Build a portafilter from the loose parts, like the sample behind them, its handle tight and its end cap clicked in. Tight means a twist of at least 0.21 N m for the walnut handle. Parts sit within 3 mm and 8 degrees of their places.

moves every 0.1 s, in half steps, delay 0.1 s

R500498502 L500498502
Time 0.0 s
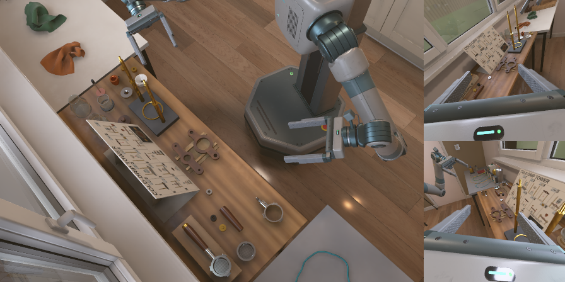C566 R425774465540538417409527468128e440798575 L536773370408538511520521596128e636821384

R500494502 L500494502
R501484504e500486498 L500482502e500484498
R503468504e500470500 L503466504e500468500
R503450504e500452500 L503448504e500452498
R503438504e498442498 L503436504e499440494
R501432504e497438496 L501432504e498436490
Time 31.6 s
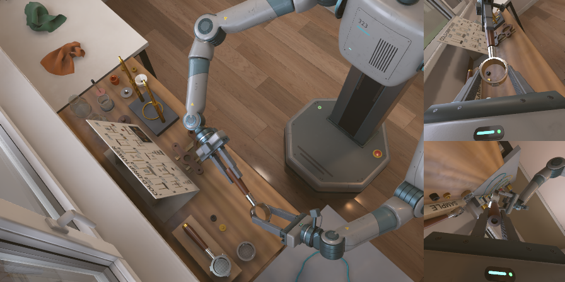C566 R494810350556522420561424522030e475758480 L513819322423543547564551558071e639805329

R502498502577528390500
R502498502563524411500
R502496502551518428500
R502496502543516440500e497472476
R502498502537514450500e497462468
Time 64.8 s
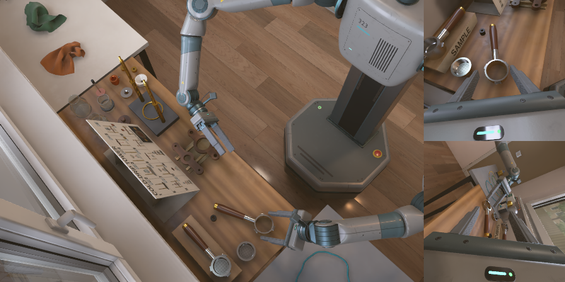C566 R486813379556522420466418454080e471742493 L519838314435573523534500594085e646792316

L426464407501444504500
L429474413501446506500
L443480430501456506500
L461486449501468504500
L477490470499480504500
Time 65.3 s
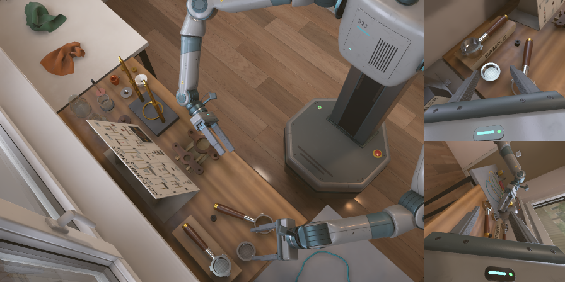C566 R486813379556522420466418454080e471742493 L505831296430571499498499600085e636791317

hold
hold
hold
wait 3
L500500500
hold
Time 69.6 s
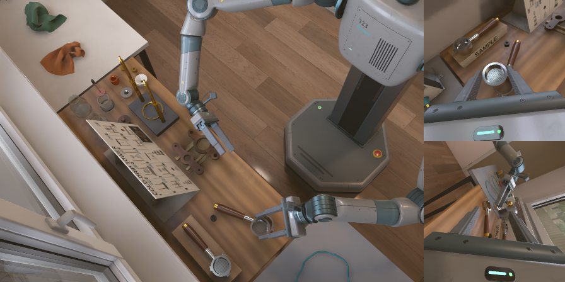C566 R486813379556522420466418454080e471742493 L513828314428569493492502600068e644797320

L517532521
L506526507
hold
hold
hold
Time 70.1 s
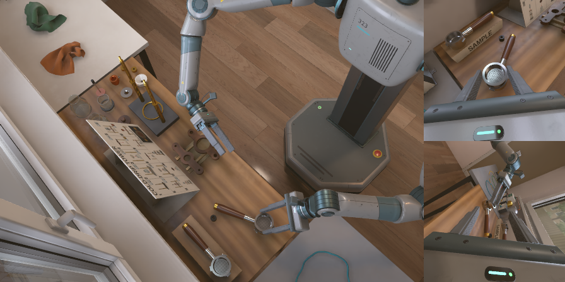C566 R486813379556522420466418454080e471742493 L516833317428569493492502600068e648800323

hold
L502510502
L502522502
L504530501
L504528499
L502526500
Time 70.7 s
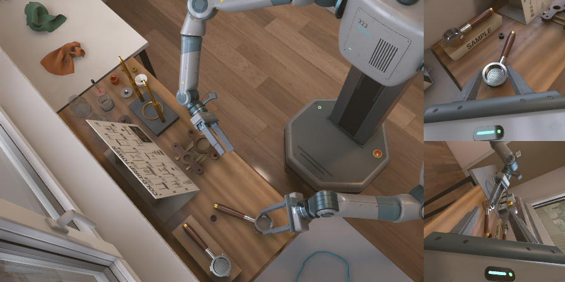C566 R486813379556522420466418454080e471742493 L516837318428569493492502600068e649802324

L502522500
L502516502
L502506502
L502502502500500498500
hold
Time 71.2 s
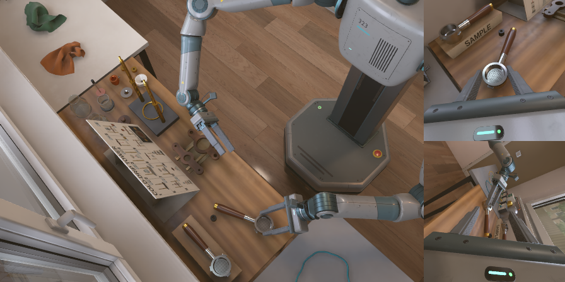C566 R486813379556522420466418454080e471742493 L516841317428569493492502600068e649803326

hold
L502500502500500500518
hold
hold
hold
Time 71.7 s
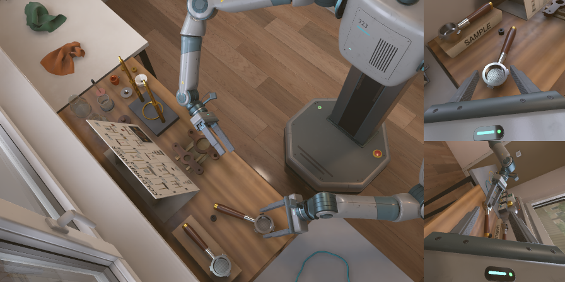C566 R486813379556522420466418454080e471742493 L516841317429570493492502600086e649803326

L502494500
L508482500
L516462501500500500508
L531440504
L544424505500500500510
L555418507
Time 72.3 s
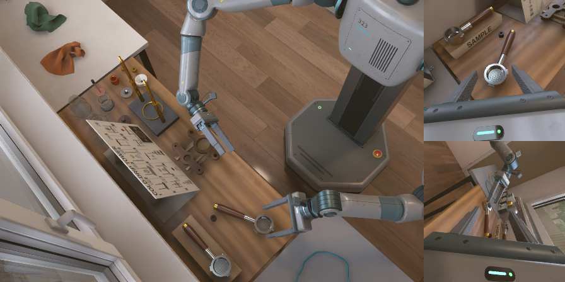C566 R486813379556522420466418454080e471742493 L519835318429570493492502600104e651801324

L558422504500500500506
L550436506
L540454504
L523472503
hold
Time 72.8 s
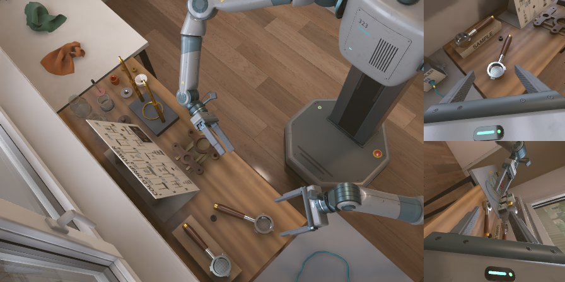C566 R486813379556522420466418454080e471742493 L529821319429570493492502600110e659796319

L504496501
hold
hold
hold
hold
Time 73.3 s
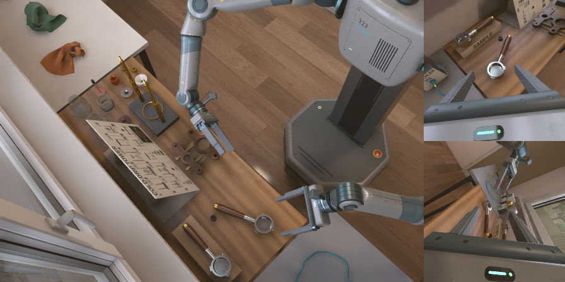C566 R486813379556522420466418454080e471742493 L530820319429570493492502600110e660795318

hold
hold
hold
hold
hold
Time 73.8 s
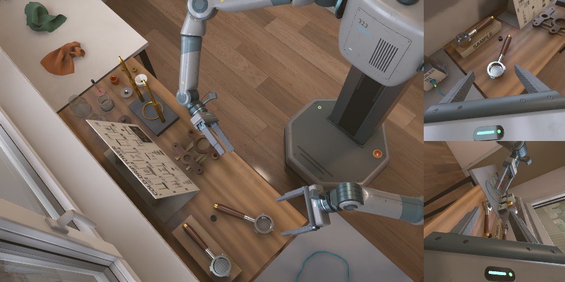C566 R486813379556522420466418454080e471742493 L530820319429570493492502600110e660795318

done
